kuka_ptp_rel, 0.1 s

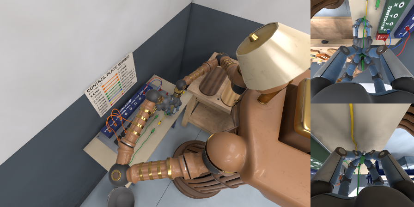R joints 70 69 -116 130 67 -57 -67, 466 -110 38, 4 50 -87, -65 67 35, 13, tips 0 -16 176, 14 9 175, 1 17 175, -13 -8 174. L joints 42 77 -79 133 91 -77 -51, 473 -34 300, -5 -50 -86, 76 54 -36, 9, tips 0 13 176, 14 1 178, 1 -15 177, -16 0 177. Torso joints 393. Base. Camera 230 510 1221, 28 -46 -84, -86 -50 -1

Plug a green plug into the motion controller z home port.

R: GRIP(6.0)
R: SET_thumb({thumb_x -1.0, thumb_y -7.1, thumb_z 4.1})
R: SET_index({index_x 9.2, index_y 3.8, index_z 4.2})
R: SET_middle({middle_x 3.4, middle_y 9.0, middle_z 5.0})
R: SET_ring({ring_x -8.0, ring_y -3.9, ring_z 4.0})
L: GRIP(0.0)
L: SET_thumb({thumb_x 0.0, thumb_y -1.1, thumb_z 0.7})
